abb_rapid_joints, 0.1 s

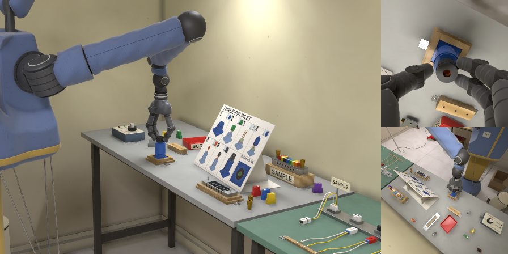R joints 113 32 -122 115 -64 10 70, 689 -144 117, 0 0 -100, -18 98 0, 34, tips 0 -29 176, 15 28 178, -15 28 178. Torso joints 650. Camera -1012 -2245 859, 65 72 -25, 75 -66 1
MoveAbsJ [113.4,31.7,-122.5,115.0,-64.0,9.5,69.5], vmax, fine, tool0;
g_MoveTo 34.4;
Set_thumb [0.0,-29.2,176.2];
Set_index [15.2,27.8,178.0];
Set_middle [-15.2,27.5,177.8];
Set_torso [649.6];

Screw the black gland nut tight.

MoveAbsJ [114.8,30.9,-124.5,115.1,-62.2,10.1,44.9], vmax, fine, tool0;
g_MoveTo 34.7;
Set_thumb [0.0,-29.0,176.2];
Set_index [15.2,27.5,178.1];
Set_middle [-15.2,27.3,177.8];
